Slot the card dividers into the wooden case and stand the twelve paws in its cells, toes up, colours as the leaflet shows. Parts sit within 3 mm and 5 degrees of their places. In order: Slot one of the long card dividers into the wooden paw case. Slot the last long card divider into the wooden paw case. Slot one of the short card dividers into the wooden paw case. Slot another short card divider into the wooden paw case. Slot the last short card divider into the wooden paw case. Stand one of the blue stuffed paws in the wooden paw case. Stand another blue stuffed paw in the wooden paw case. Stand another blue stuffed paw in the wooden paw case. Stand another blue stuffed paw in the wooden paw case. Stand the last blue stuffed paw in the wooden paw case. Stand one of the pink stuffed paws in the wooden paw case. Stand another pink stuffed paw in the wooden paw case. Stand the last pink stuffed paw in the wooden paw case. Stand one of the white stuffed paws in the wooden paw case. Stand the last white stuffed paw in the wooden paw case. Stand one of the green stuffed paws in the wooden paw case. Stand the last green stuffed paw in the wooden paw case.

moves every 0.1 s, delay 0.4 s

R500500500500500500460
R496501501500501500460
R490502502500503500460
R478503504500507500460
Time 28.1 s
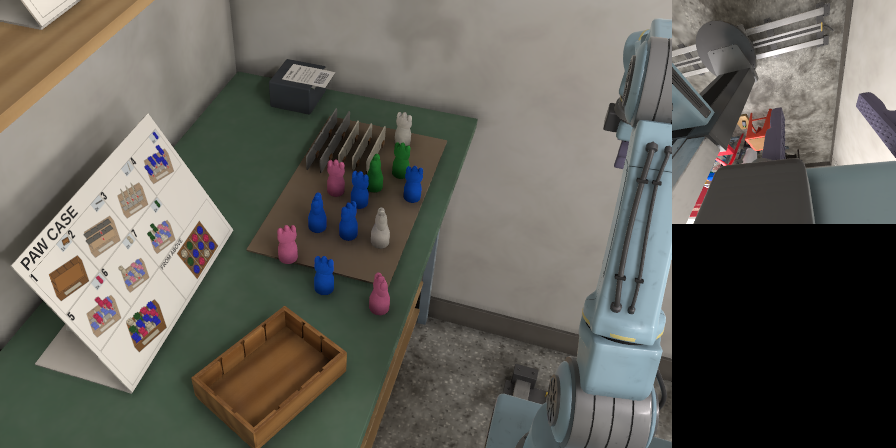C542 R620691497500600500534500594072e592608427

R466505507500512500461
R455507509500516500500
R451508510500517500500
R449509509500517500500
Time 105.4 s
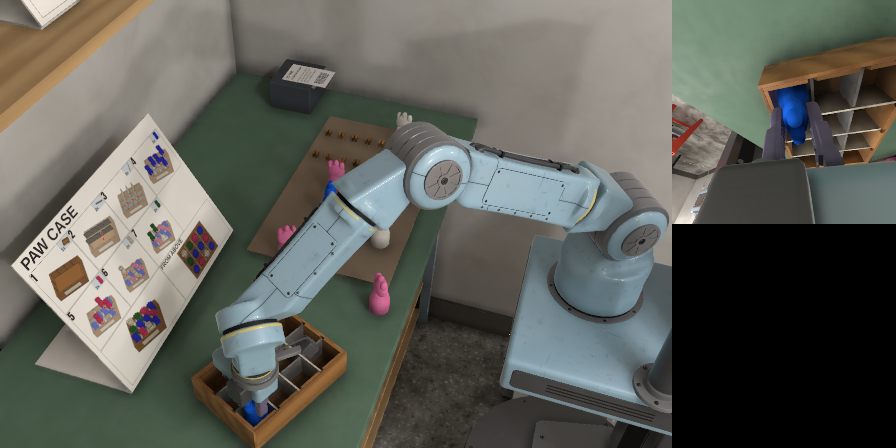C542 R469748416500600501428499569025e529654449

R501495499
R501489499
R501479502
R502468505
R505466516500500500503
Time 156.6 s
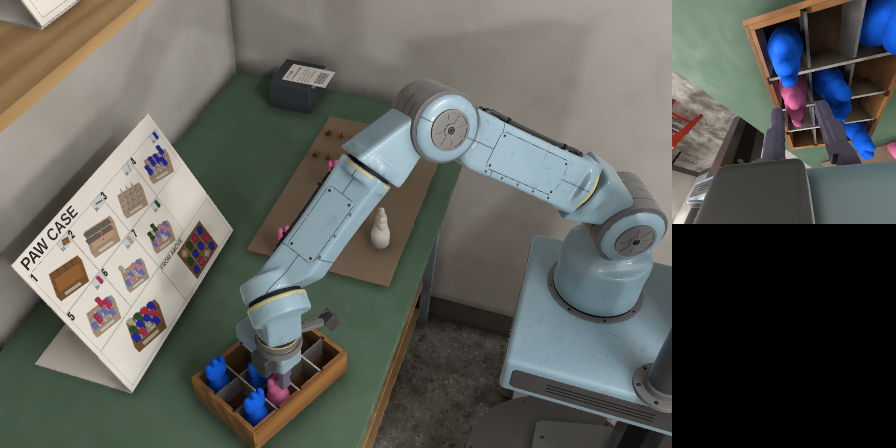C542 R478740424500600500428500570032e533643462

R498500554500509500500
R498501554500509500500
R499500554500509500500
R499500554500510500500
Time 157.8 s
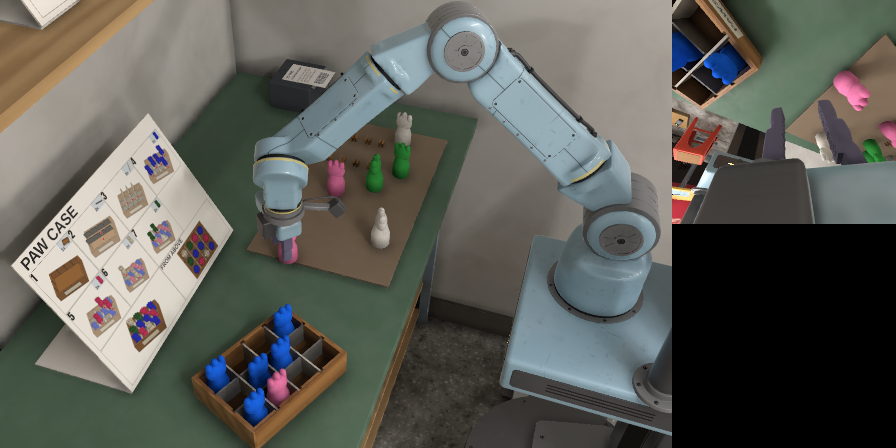C542 R478729484500600500457500590035e544631493

R499516514
R500513505e496508507
R500507500
hold
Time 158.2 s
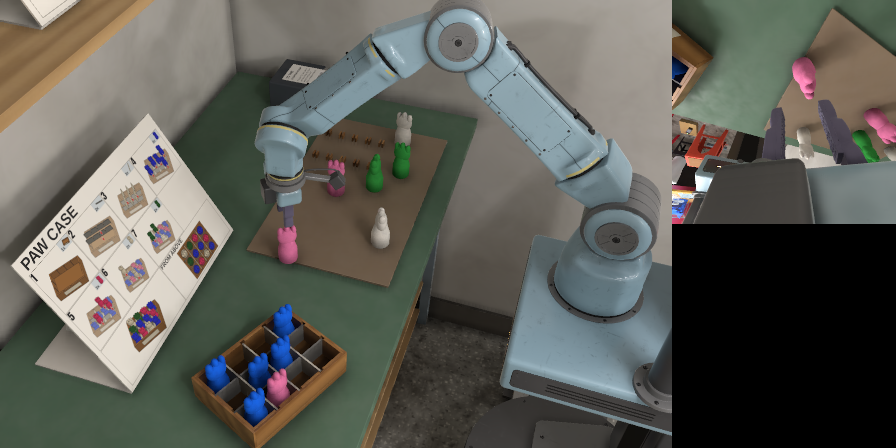C542 R478731505500600500469500595035e545633503

hold
hold
R500504500
R500509499
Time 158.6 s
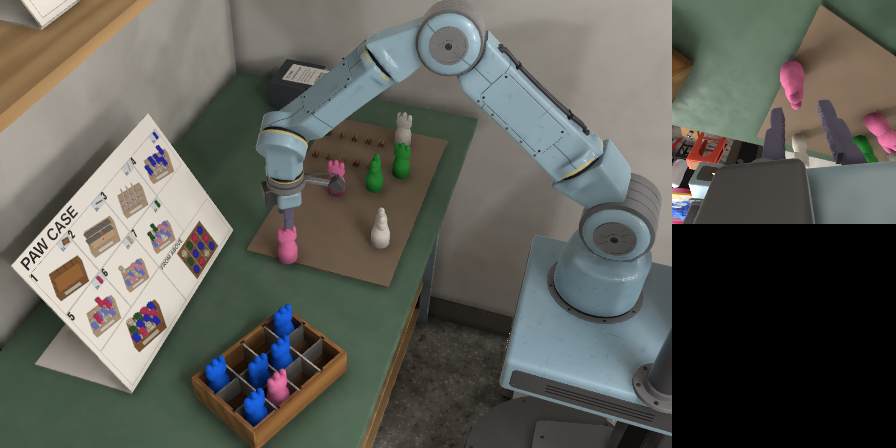C542 R478737509500600500471500596035e543637506

R499517499
R499523500
R499522501
R500518501
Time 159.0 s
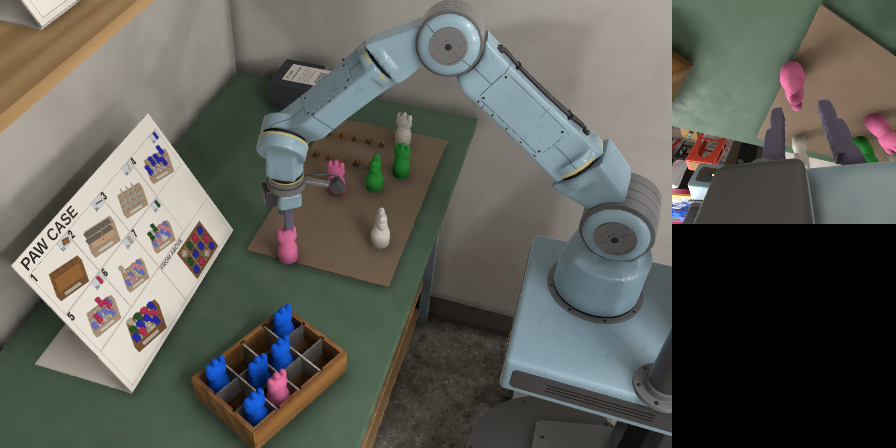C542 R478738509500600500471500596035e543637506

R500511501
R499505502
R499501501
hold
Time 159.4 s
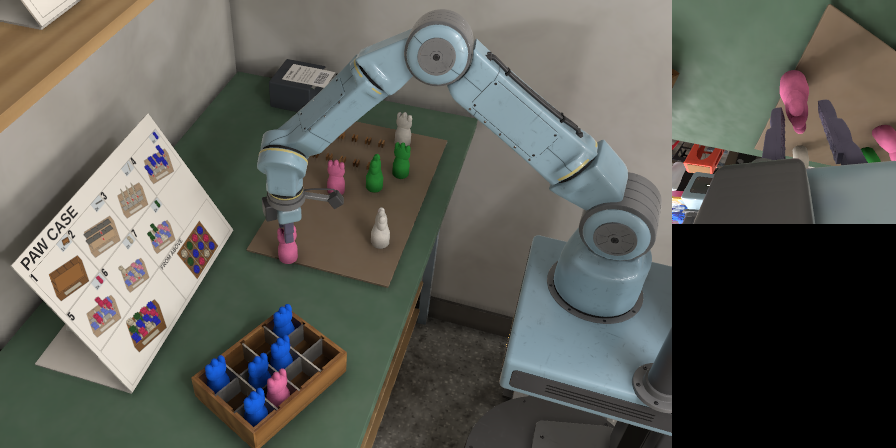C542 R478747509500600500471500596035e539641507

R500500500500500499485
hold
hold
hold
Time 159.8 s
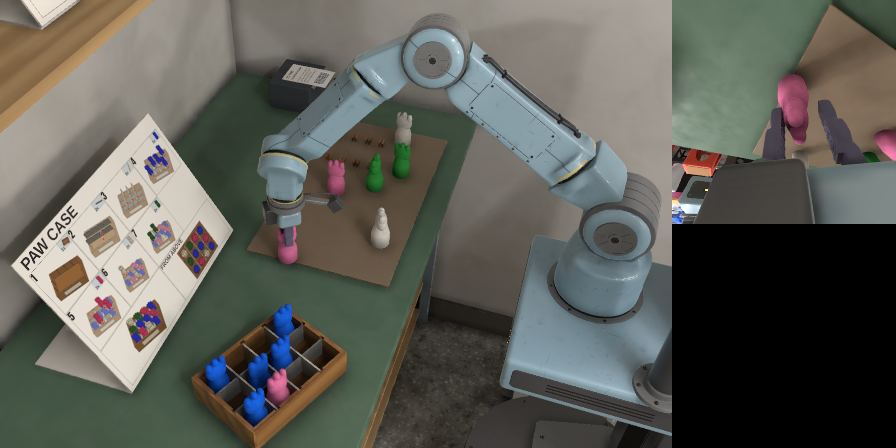C542 R477749510500600500471500596035e538643507

hold
hold
R500494500500500500496
R500486500
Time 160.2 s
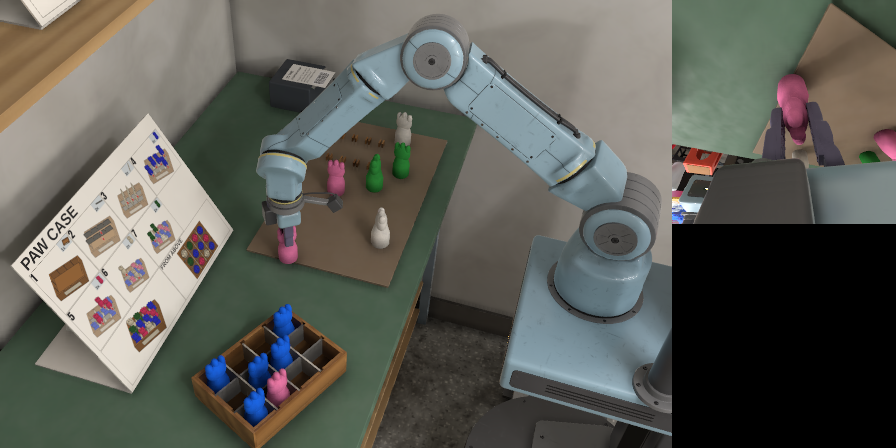C542 R477749510501600500471500596023e538643507

R500472499
R500462496
R499455489500497500500
R498455479500495500500
R497464467500492500500
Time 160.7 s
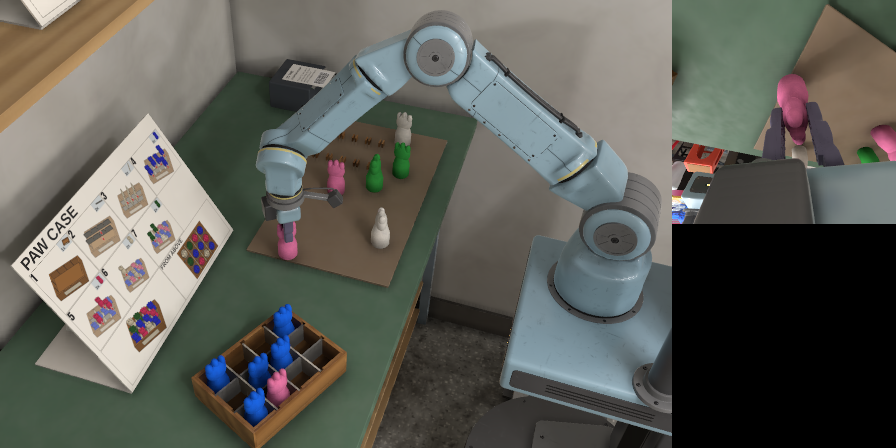C542 R478745510501600500471500596023e539642507

R496476457499489500500
R495489451499488499500
R494496447500487499500
R494500447500487500500
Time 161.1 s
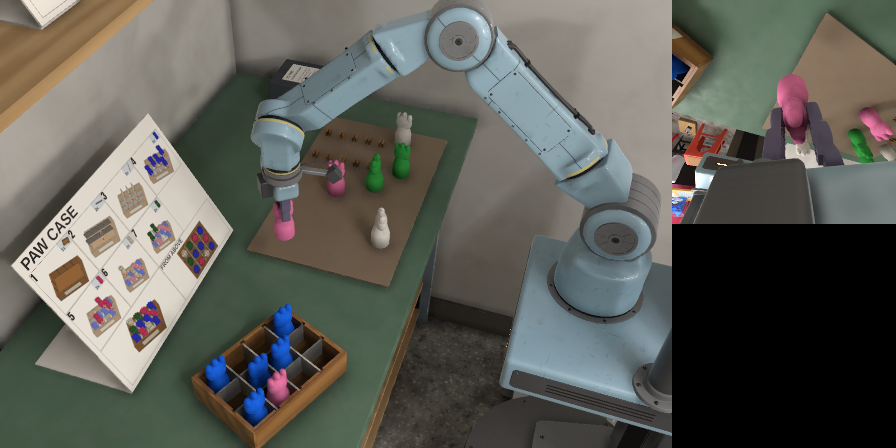C542 R477726503500600500466500594023e545633502

R494500448500488500500
R495500447500487500500
R495500447500487500500
R496501454500489500500
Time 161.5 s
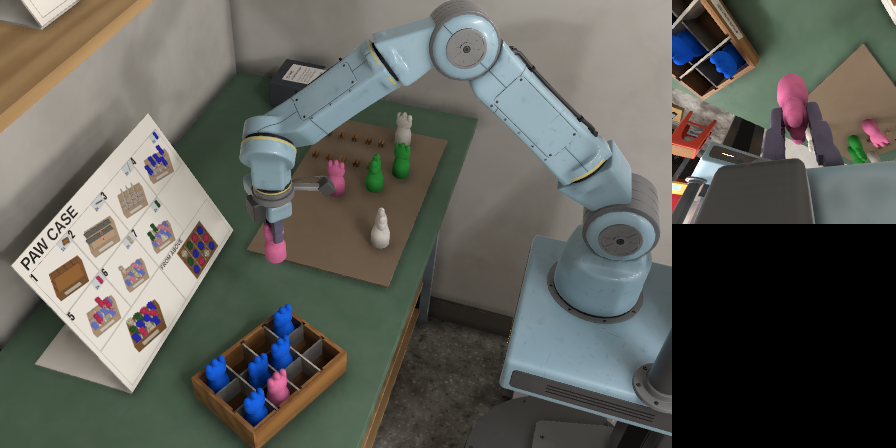C542 R474721481501600500449500586023e544630493

R496501462500491500500
R497505476500494500500
R498508489
R500506497499499500500
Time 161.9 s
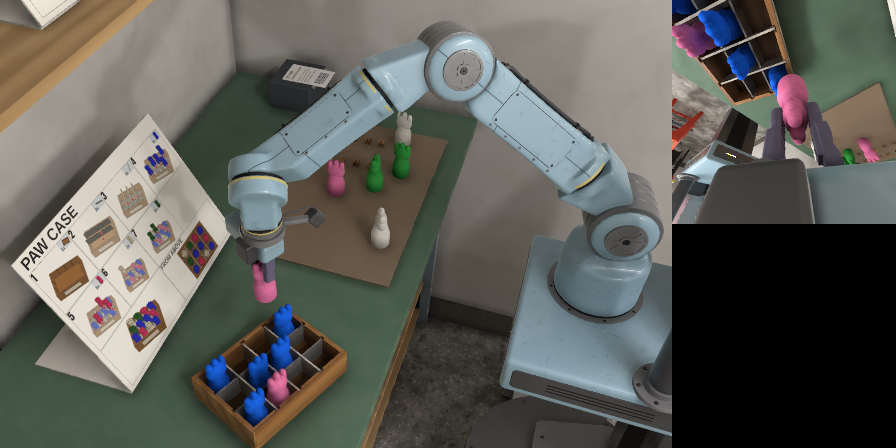C542 R471721459501600500433500575023e540633482

hold
hold
hold
R500506500501500501500
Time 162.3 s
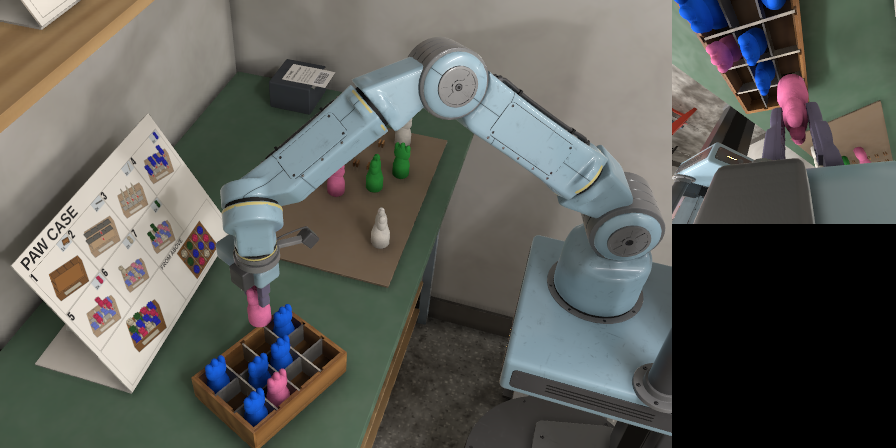C542 R470724450501600500428500570023e537636476

R500513500
R500522499501500500500e492509501
R500528500501501500500e490513501
R500532500
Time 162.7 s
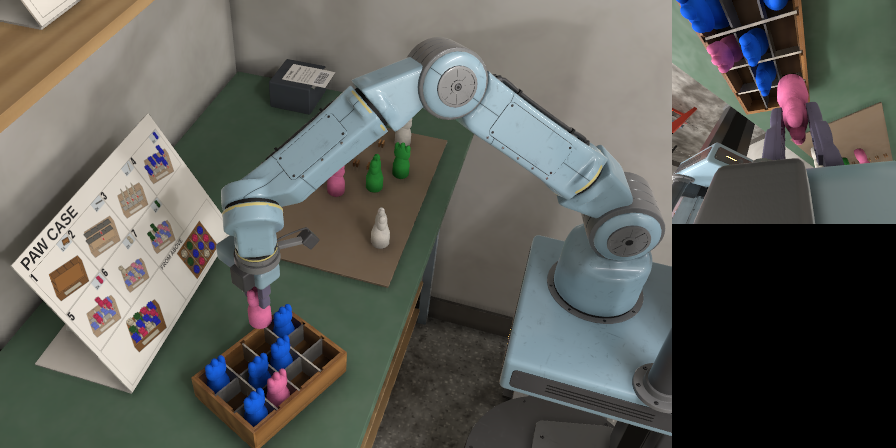C542 R470724450501600500428501569023e537636477

R500533500
R500529500
R500524500
R500517500
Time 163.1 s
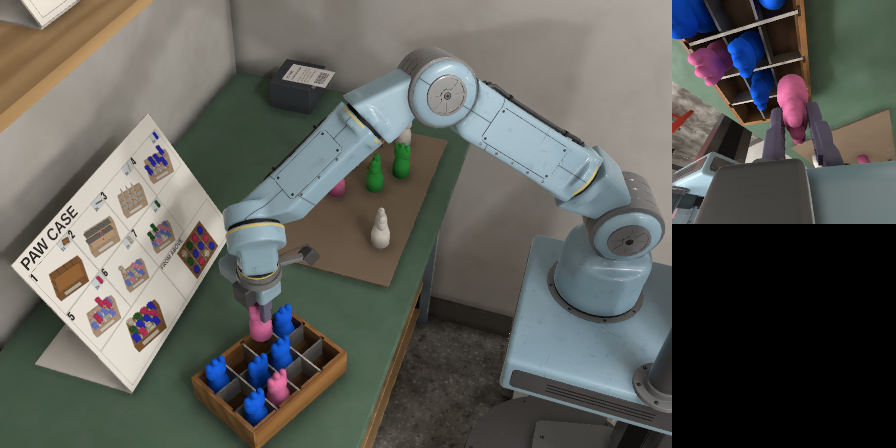C542 R470734449500600502428499570023e534640476

R500511500
R500506500
hold
hold
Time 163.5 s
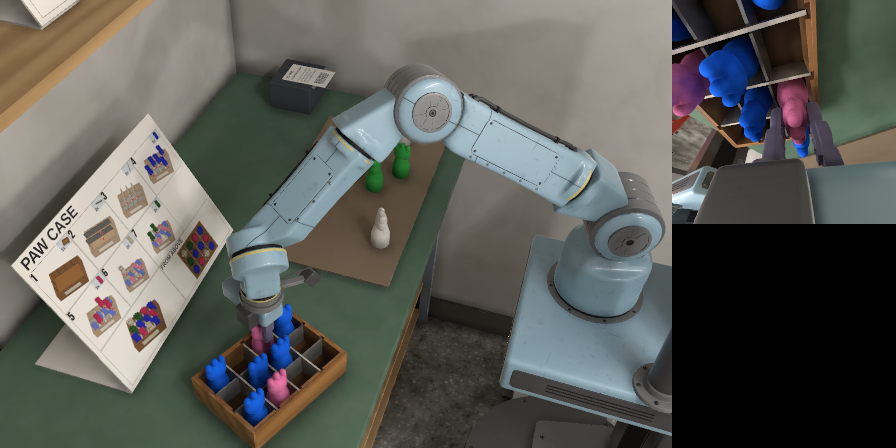C542 R470746449500600502428499570023e530646476

R500500500
hold
hold
hold
R500500500500500500510
R500500500500500500509
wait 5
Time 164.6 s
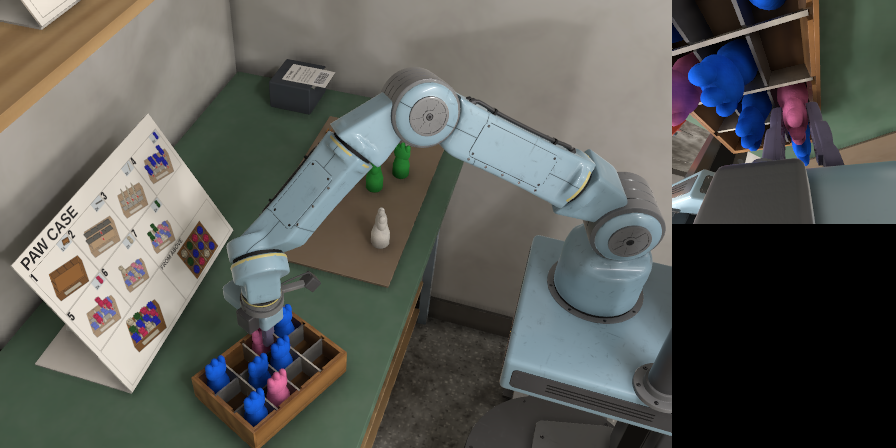C542 R470748449500600502428499570023e529648476

R501500499
R502497498
R501491499
R501483501
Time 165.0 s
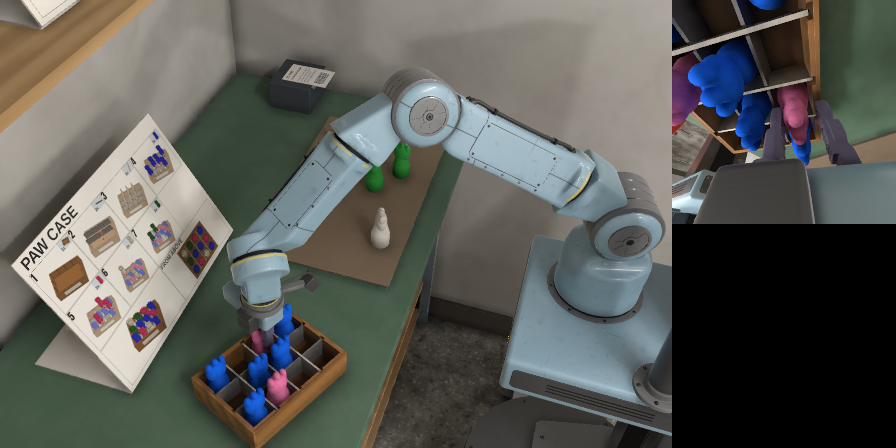C542 R470748449500600502428499570032e529648476

R501471504500501500500
R503466512500503500503
R506474527500507500500
R510486541500511500500
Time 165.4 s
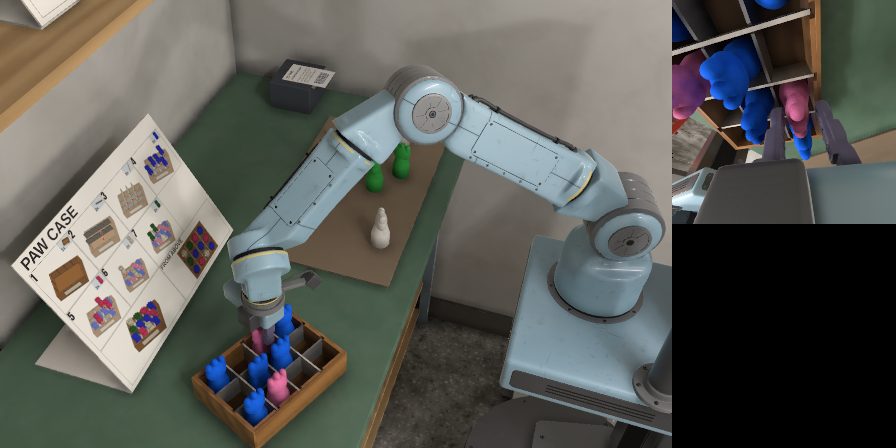C542 R471745449500600502428499570032e530646475

R511495548500514500500
R512498551500515500500
R513500553500515500500
R513500553500514500500
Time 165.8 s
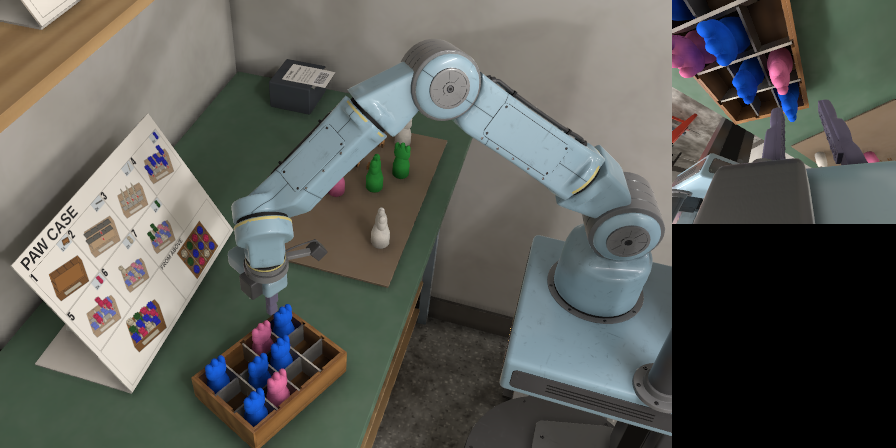C542 R473734457500600502434499575035e536638479

R513500552500514500500
R512500552499515500500
R513500552499515500500
R513500553500515500500
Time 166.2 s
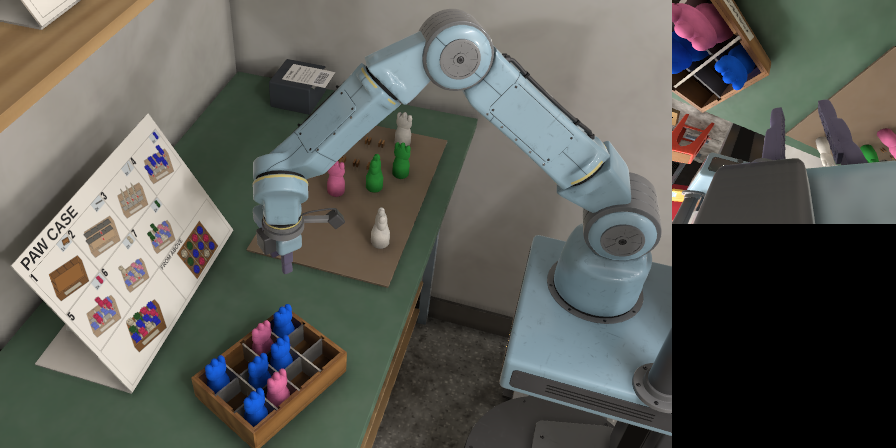C542 R479733480500600502452499588035e542632490

R513500552500514500500
R512500553500515500500
R512500553500515500500
R513500552500515500500
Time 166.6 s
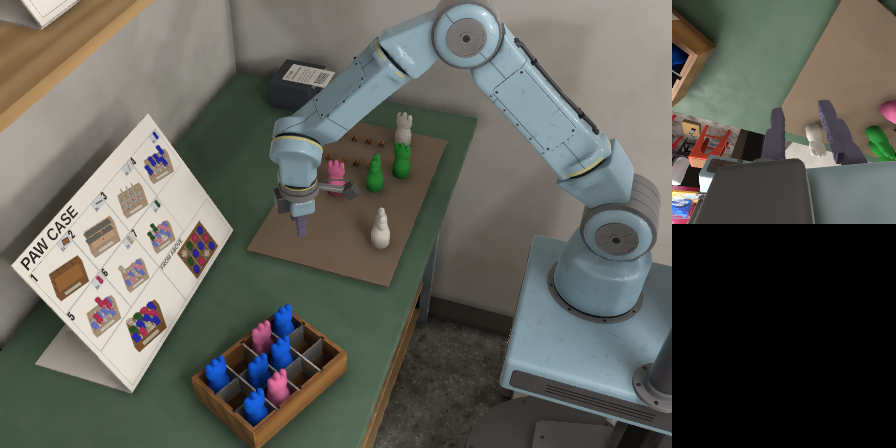C542 R485733503500600501473499596035e547630500

R513500552500514500500e510504525
R512500552500514500500e509506525
R513500553500515500500e508507524
R512501550500514500500
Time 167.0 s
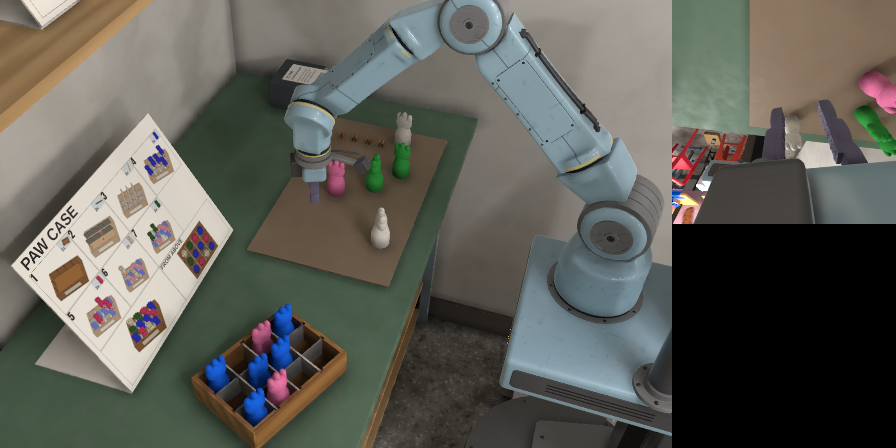C542 R490733523500600500493500600035e552630510

R511503542500512500500
R508506533500510500500
R504509518
R501511506501502500500
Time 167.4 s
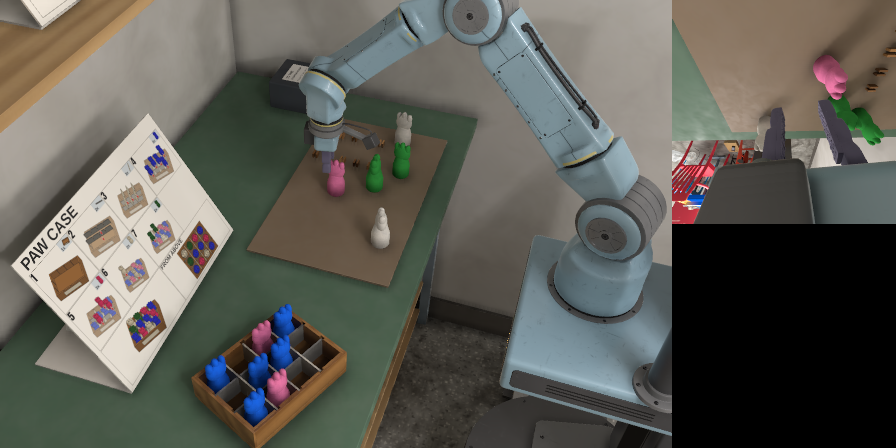C542 R497733548500600500518500598035e556632520

hold
hold
hold
R500500500
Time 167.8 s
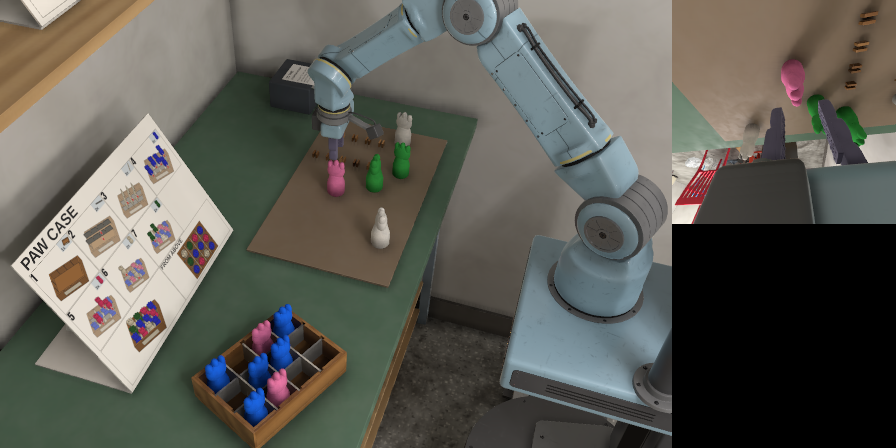C542 R500735560500600500529500596035e557636527

R500502500
R500506500499500500500
R499512499
R499519500
R500523500
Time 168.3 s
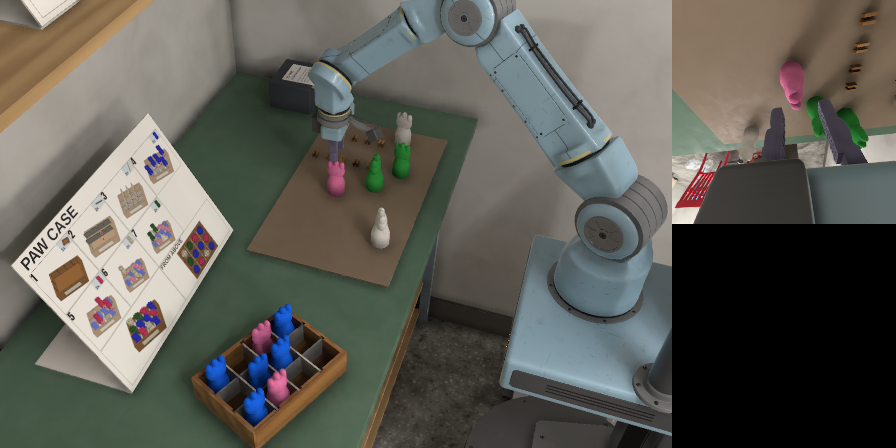C542 R500737560500600501529499596035e556636527

R500522501
R500516501
R501509501
R501503502
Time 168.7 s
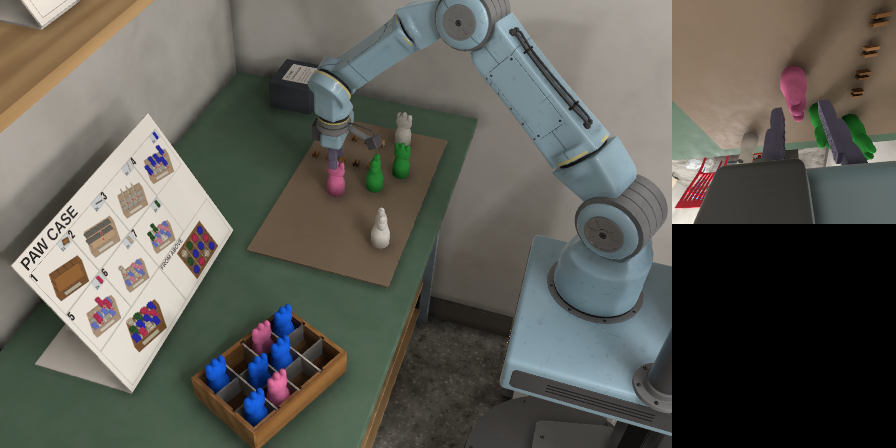C542 R500743560500600500530500596035e555639529

hold
hold
R500500500500501500485
hold
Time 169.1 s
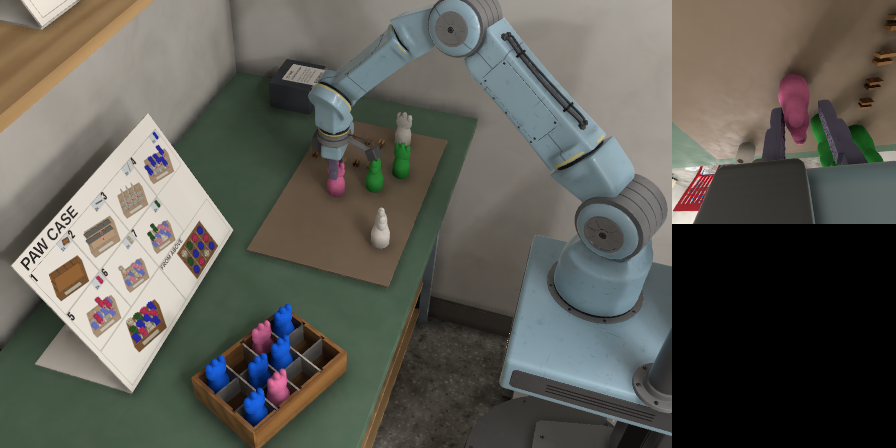C542 R500749560500600500529500596035e553643530

hold
hold
hold
R500500500500500500495
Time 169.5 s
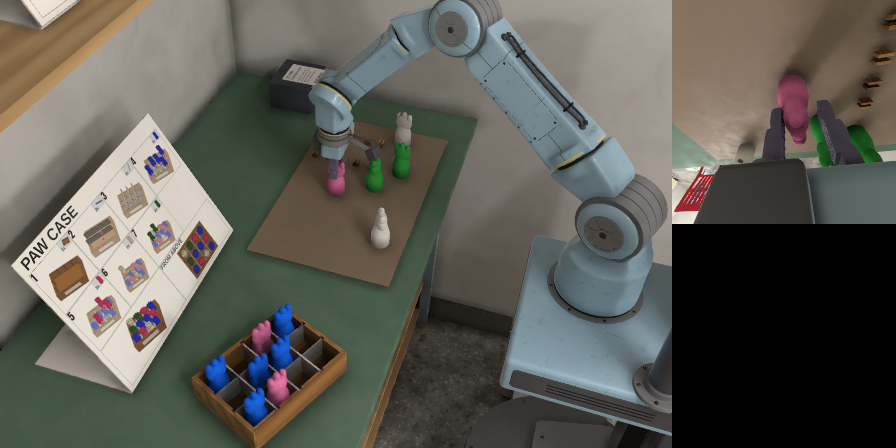C542 R500749561500600500530500595029e553643531

hold
hold
R500494500
R500486499
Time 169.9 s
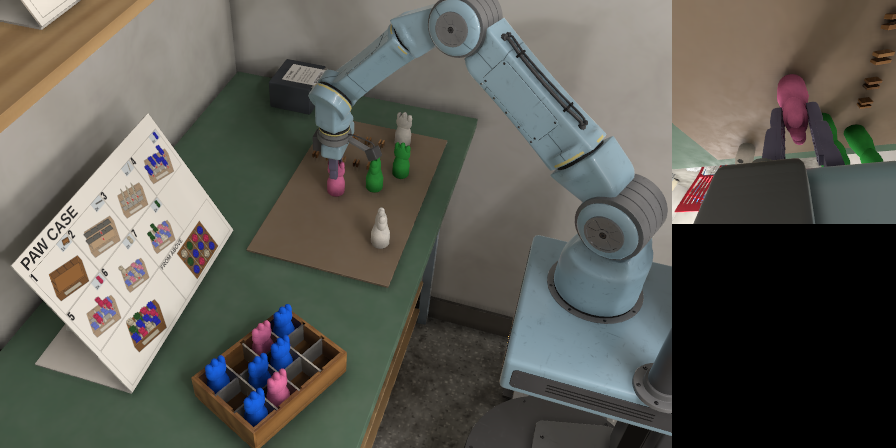C542 R500749561500600500530500595023e553643531

R500473499
R499462496500499500500
R497455489500497500500
R494455480500495500500
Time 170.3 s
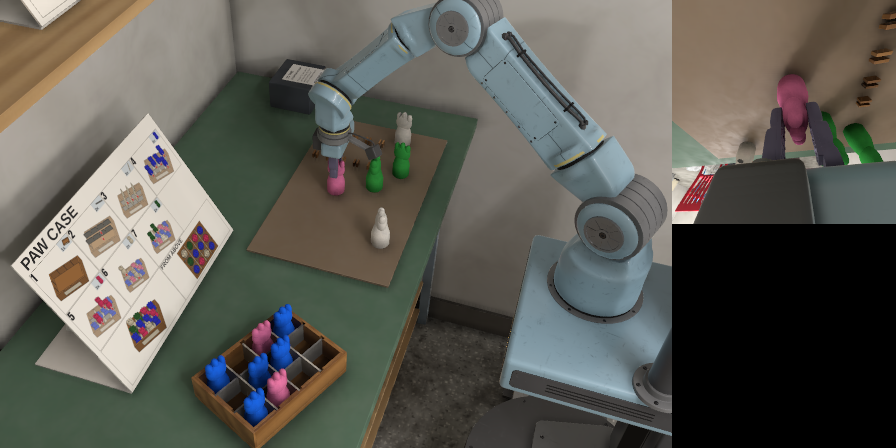C542 R500747561500600500530500595023e553643530

R491464468500492500500
R489476458499490500500
R487487451499489500500
R487496449500488500500
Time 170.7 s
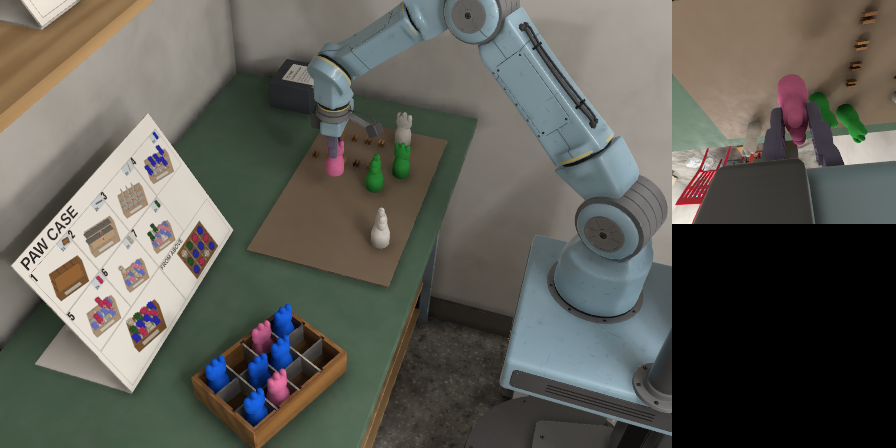C542 R499730557500600500528500596023e557634526

R487500449500488500500
R486500448500488500500
R486500448500488500500
R486501449500488500500
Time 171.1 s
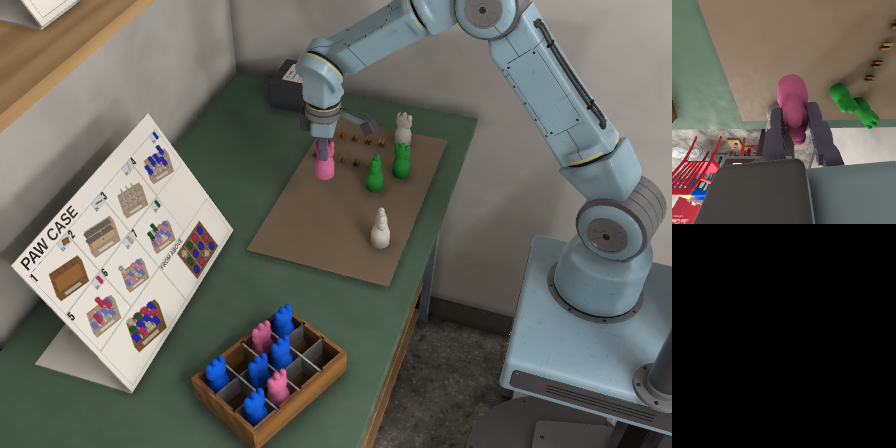C542 R494721539500600499513501599023e559627516

R487500450500488500500
R487500449500488500500e490503483
R486500447500488500500
R486500448499488500500
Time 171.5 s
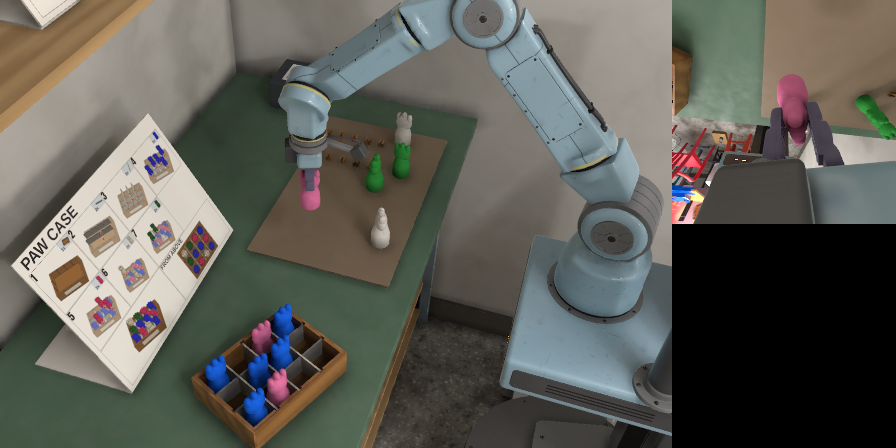C542 R487721516500600500494500600023e555625506

R487500450499489500500
R487500449500488500500
R487500449500488500500
R486500448500488500500
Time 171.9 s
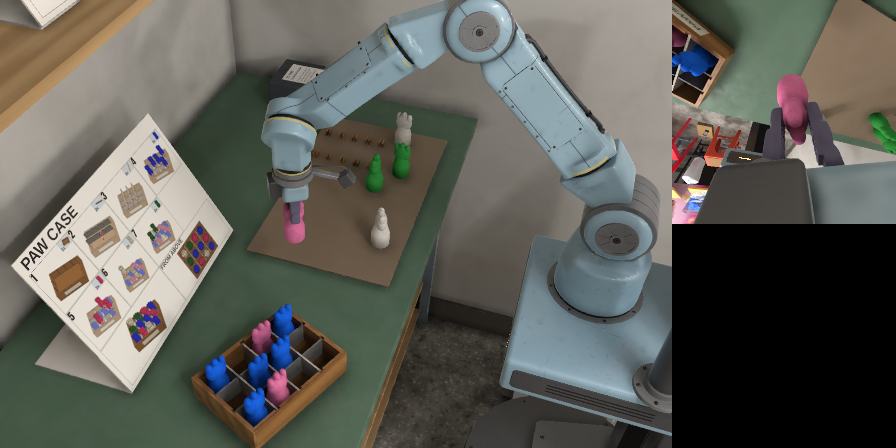C542 R481721493500600500476500597023e550626498

R487500449500488500500
R487500449500488500500
R487500449500489500500
R486500448500488500500
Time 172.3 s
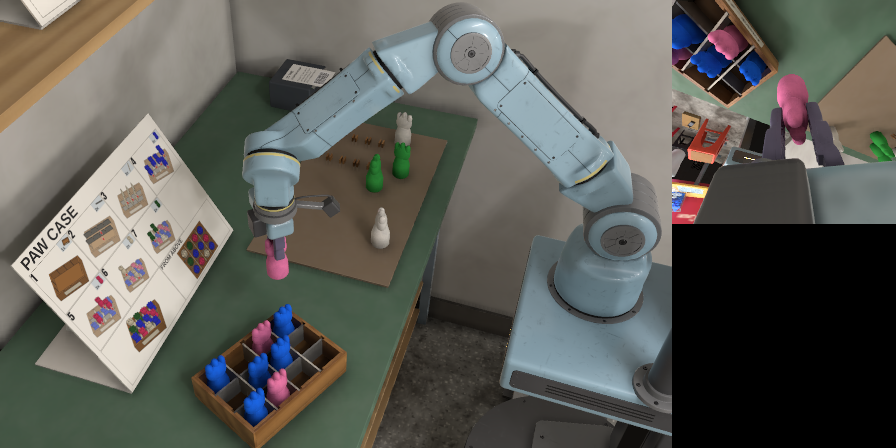C542 R475721471500600499459501591023e545629488

R486500448500488500500
R487500450500488501500
R489501455500490501500
R490501463499492500500
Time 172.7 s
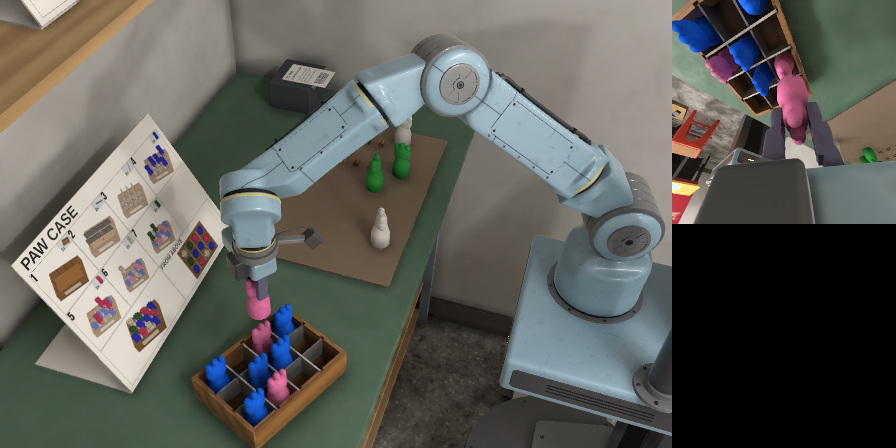C542 R468721449501600500443501582023e538635477

R493505476499494500500
R497508489
R500506496
R500502499500500500500
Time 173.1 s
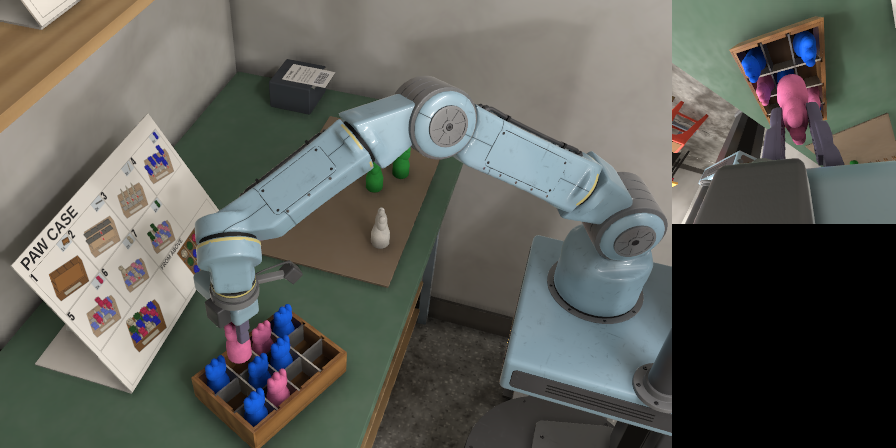C542 R463721428500600500430500572023e532644464

hold
hold
R500505501501500500500
R500512501501501501500
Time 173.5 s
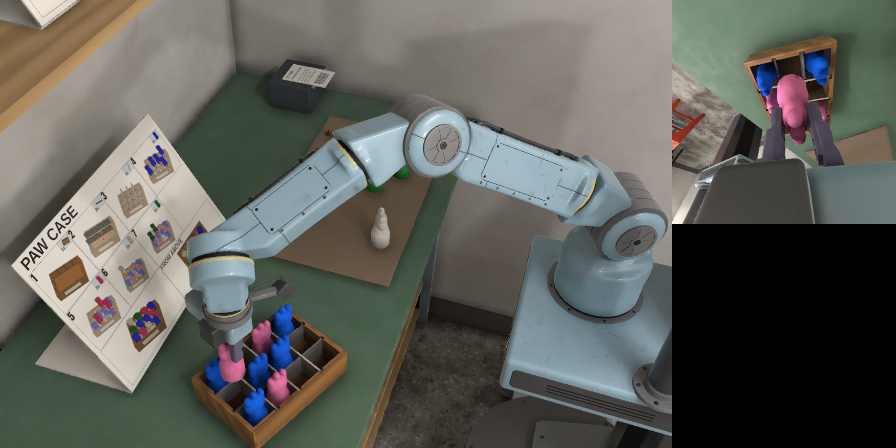C542 R461724423500600499427501569023e530649459

R500522500501501501500
R500529500502501501500
R499532500
R500532499
R500528500
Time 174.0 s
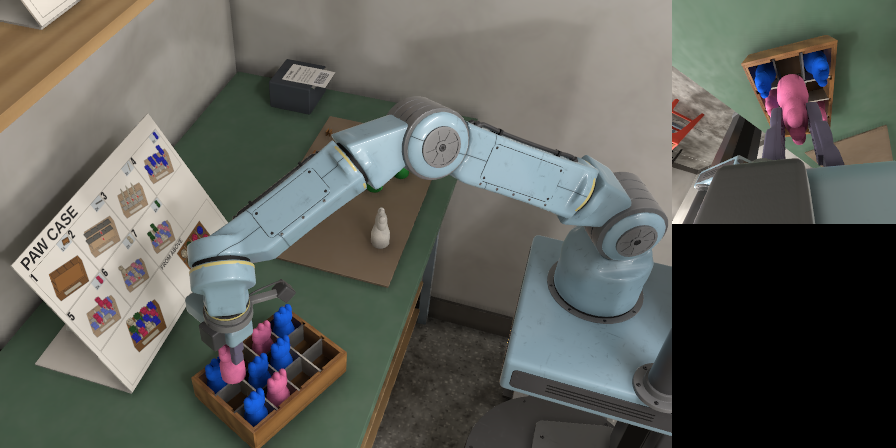C542 R461726424500600500428500569023e530649459

R500524500e493513503
R500518500
R500511500
R500505500
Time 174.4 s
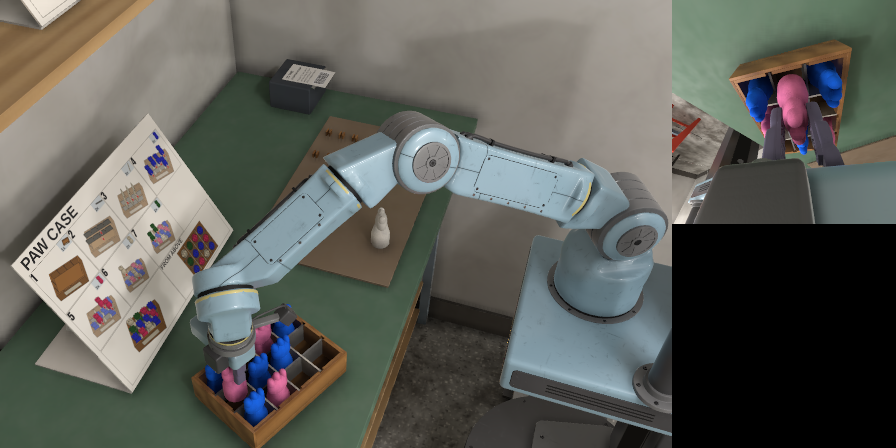C542 R461740424499600502428498570023e527655458

hold
hold
R500501500500500500510
R500501500500500500509
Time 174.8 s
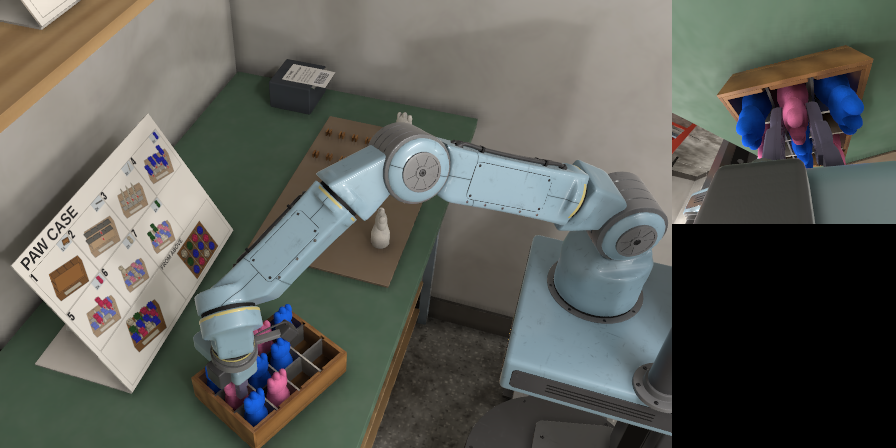C542 R461748424499600502428498570023e524660458

hold
hold
R500500500
R501499499
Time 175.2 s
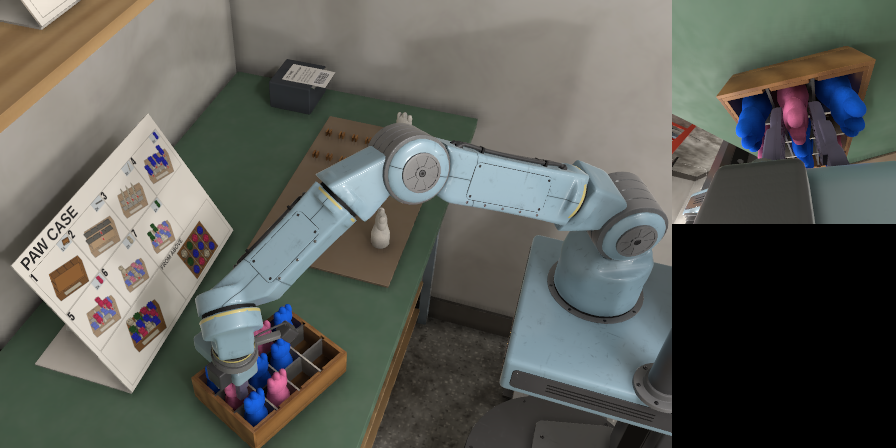C542 R461748423499600502428498570030e524660458

R501495499
R501489499
R501479501
R503467505500499500500
R509466515500497500503
R518477529500494500500
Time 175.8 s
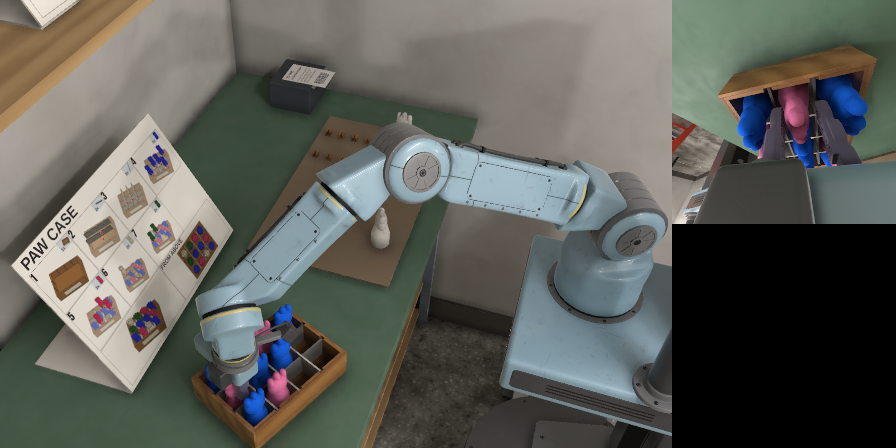C542 R461747423499600502428498570032e525659458

R524489539500491499500
R527496545500490499500
R529499547500489499500
R530500547499489500500
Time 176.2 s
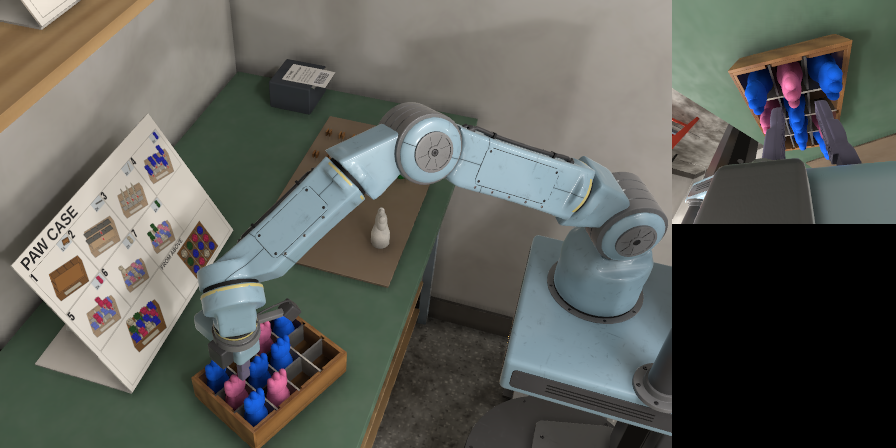C542 R463737425499600502428498569032e529650461

R529500547499490500500
R529500547500490499500
R529500547500490499500
R529500547500489499500
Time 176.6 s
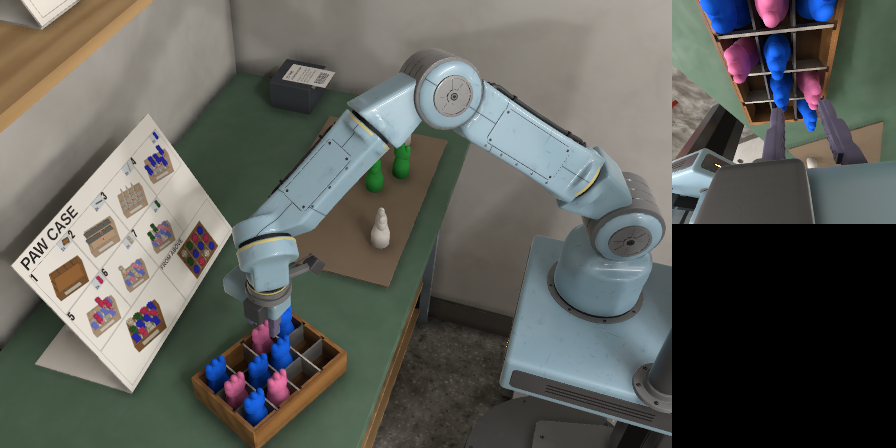C542 R475733445499600502418498557035e536637476

R529500548500489500500
R529500547500490500500e523488532
R529500547500490499500
R530500549500490499500
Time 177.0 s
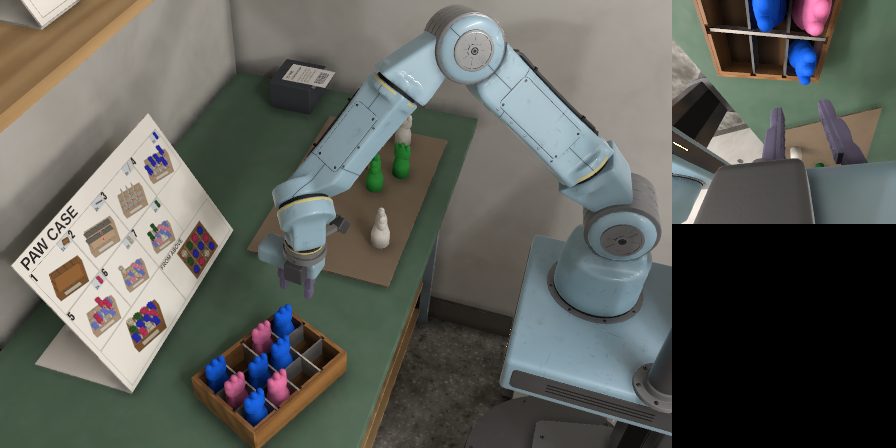C542 R489733465499600501410499543035e546628490

R529500547500489499500
R529500546500489500500
R529500547500490500500
R530500548500490499500
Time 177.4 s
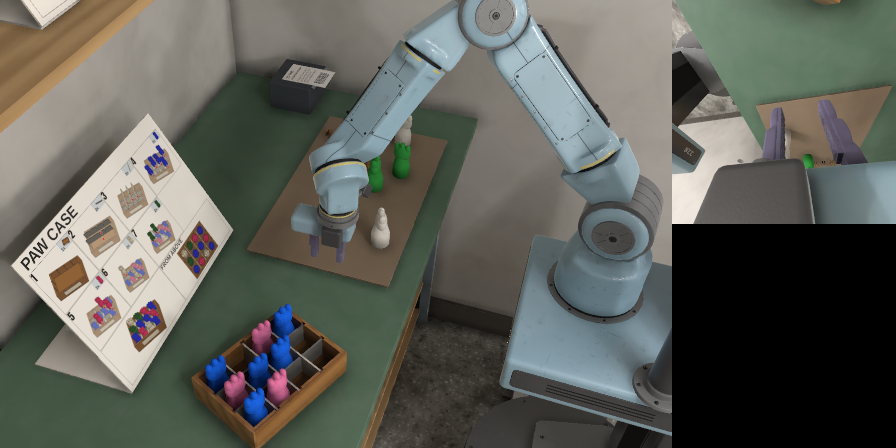C542 R502733485499600500404499528035e556623503

R527502545500490499500
R524503539500492499500
R518506529500494500500
R509510515500497500500
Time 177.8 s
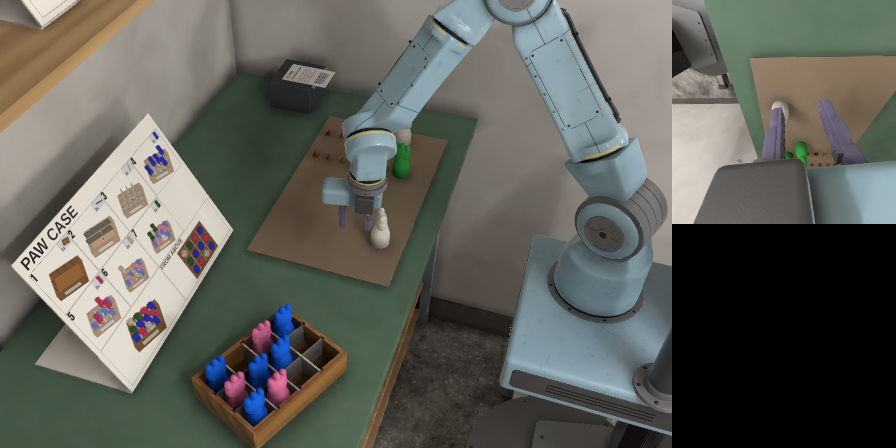C542 R516732505499600500401499512035e568619514

R503511505
hold
hold
hold
